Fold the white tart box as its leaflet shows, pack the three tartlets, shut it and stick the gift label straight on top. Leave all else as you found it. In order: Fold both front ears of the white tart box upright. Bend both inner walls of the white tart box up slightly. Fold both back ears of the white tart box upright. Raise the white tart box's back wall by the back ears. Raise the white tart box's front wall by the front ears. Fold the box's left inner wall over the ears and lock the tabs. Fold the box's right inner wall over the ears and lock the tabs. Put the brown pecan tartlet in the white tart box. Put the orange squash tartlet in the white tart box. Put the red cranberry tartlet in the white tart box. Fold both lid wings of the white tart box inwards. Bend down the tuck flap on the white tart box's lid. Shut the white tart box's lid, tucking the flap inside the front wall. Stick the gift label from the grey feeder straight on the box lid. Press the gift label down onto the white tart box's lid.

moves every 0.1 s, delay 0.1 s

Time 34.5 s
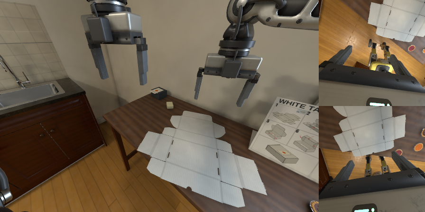C533 R541544324500600500594500465110e586501268 L473526319500600500594500465110e409486291 E521533

E451529
E428544
E423547
E441536
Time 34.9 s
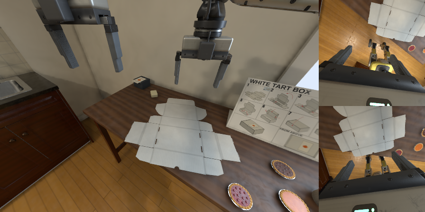C542 R517541332500600500599500489110e574498289 L452523312500600500599500489110e397483268 E507542

hold
hold
hold
hold
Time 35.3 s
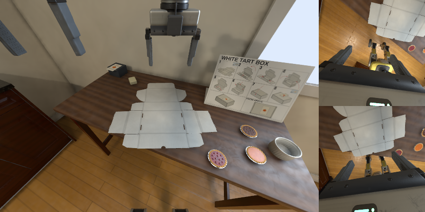C546 R505540335500600500600500501110e566497298 L443522306500600500600500500110e393481257 E500546

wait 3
L499500500
L497500500500499500500
L493500501501497500500
L489501502502496500500
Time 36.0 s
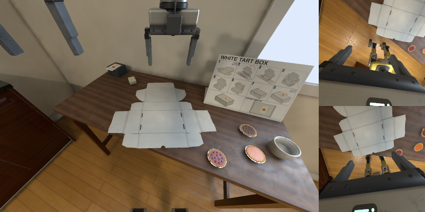C546 R505540335500600500600500501110e566497298 L442522307500600500600500503110e392482256 E500546

L485502502502494500500e494502490
L480502502502493500500e493502487
L476502502502491499500e491504485
L473504501502490499500e489507484
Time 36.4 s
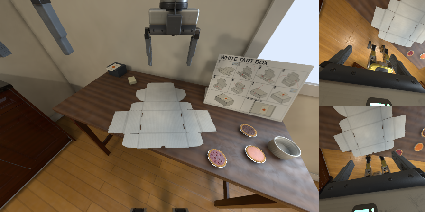C546 R505540335500600500600500501110e566497298 L433523307501600504599499513110e389483251 E500546

L470506500502489499500e487509483
L468508499502489499500e486511482
L466511499502488498500e486513481
L465514498502487497500e485516480
